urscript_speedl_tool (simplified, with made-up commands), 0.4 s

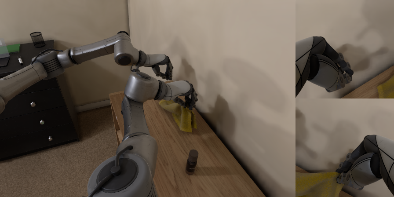R 144 491 563, 42 90 14, 86 -44 27, 0, tips 17 41 135, 26 55 136, 8 57 136, -11 51 132. L 85 494 749, 41 90 14, -86 43 -27, 0, tips 18 -48 132, 26 -57 136, 6 -50 133, -11 -55 131. Camera 627, -1 64 77, 100 1 0

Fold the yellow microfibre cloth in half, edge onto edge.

right: speedl(in_tool([0.003, 0.001, -0.007, 0.00, 0.00, 0.00]), a=5)
right: rq_move(255)
right: set_thumb([0.000, 0.000, 0.000])
right: set_index([0.000, 0.000, 0.000])
right: set_middle([0.000, 0.000, 0.000])
right: set_ring([0.000, 0.000, 0.000])
left: speedl(in_tool([0.000, 0.001, -0.002, -0.03, 0.04, -0.02]), a=5)
left: rq_move(255)
left: set_thumb([0.001, 0.006, 0.000])
left: set_index([0.002, -0.006, 0.005])
left: set_middle([-0.002, -0.006, 0.002])
left: set_ring([0.000, -0.005, 0.003])
